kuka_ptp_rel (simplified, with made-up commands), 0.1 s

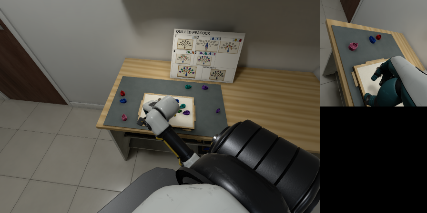R joints -9 11 125 4 -77 12, 381 -276 80, 0 0 -100, 99 -10 0, 19, tips 15 23 124, 15 70 125, 7 43 74, -10 40 66, -22 39 59. Torso joints 386. Base. Head -40 52. Camera 52 -51 700, 46 -40 -80, -65 -76 1

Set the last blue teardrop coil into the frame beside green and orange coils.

SET_base({forward -4.1, left 0.9, turn_left 0.90})
